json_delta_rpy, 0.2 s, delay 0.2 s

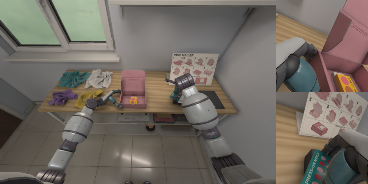R 659 -299 893, -1 -1 -100, 82 -58 0, 103, tips 21 -4 154, 30 119 155, 6 120 154. L 664 148 797, 2 -89 -46, -100 -2 0, 119, tips 21 20 147, 30 -136 150, 6 -131 154. Base. Head 1 50. Camera 142 2 1514, 64 1 -77, 2 -100 0

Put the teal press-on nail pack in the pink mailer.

{"right": {"position": {"x": -5.4, "y": 17.5, "z": -0.6}, "rotation": {"roll": 0.0, "pitch": 0.0, "yaw": 8.3}, "grip": 0.74}, "left": {"grip": 0.99}}
